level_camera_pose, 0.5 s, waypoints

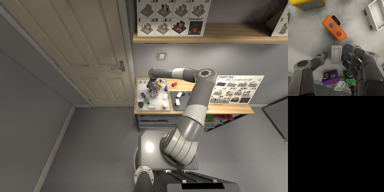R 88 861 607, 2 100 -4, 43 -4 -90, 46, tips 0 -36 176, 30 33 178, 0 33 178, -30 34 178. Base. Camera 896, 0 84 55, 100 0 0
R522715402502600496543496410046t500500500i500500500m500500500r500500500 B500500500

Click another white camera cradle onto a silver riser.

R522716402502600497543496410031t500510500i500490500m500491501r500490500
